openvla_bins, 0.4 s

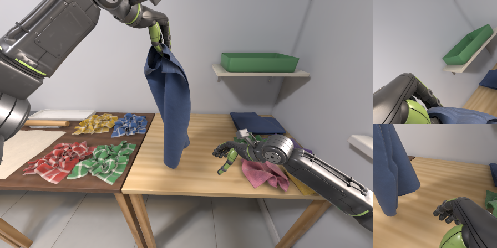R 124 147 565, -59 70 40, 0 -50 87, 80, tips 15 -1 124, 21 94 125, 4 94 125, -13 95 122, -27 95 107. L -65 -237 468, 21 53 82, -41 81 -42, 2, tips 14 -30 123, 21 -47 125, 7 -48 126, -12 -47 122, -28 -89 109. Base. Head 2 32. Camera 1327, 0 -85 -53

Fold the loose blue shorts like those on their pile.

106 104 163 138 107 173 212 128 128 128 128 128 128 128 128 128 128 128 128 128 128 128 128 128 128 128 128 128 0 128 128 128 128 128 128 128 128 128 128 128 128 128 128 128 128 128 128 128 128
